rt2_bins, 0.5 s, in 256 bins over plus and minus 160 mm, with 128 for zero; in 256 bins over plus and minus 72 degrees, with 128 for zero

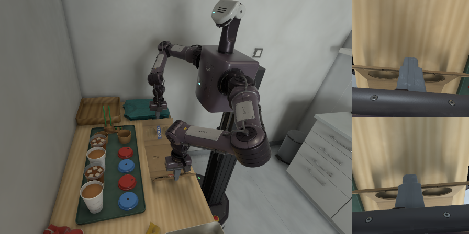R 314 -236 118, 0 -4 -100, -100 -1 0, 0. L 309 268 117, 0 4 -100, 100 1 0, 0. Base. Camera 515 817 838, -25 -80 -55, -97 24 9

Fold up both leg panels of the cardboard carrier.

0 128 136 130 106 129 128 252 128 121 130 151 129 128 255 128 128 128
